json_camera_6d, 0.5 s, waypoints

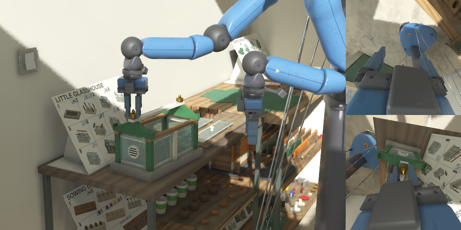R -135 -8 1856, 0 96 28, -98 -6 18, 25. L 240 61 1664, -1 96 28, 7 -28 96, 94. Base. Camera 734, 1 -96 -28
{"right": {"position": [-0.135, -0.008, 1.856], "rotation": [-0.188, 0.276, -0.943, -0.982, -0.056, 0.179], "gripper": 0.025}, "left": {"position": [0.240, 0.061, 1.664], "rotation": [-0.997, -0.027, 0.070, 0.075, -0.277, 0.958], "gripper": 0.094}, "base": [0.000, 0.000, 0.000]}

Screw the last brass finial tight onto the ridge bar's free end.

{"right": {"position": [-0.136, -0.008, 1.856], "rotation": [-0.946, 0.090, -0.313, -0.326, -0.264, 0.908], "gripper": 0.000}, "left": {"position": [0.240, 0.061, 1.664], "rotation": [-0.997, -0.026, 0.069, 0.073, -0.276, 0.958], "gripper": 0.094}, "base": [0.000, 0.000, 0.000]}
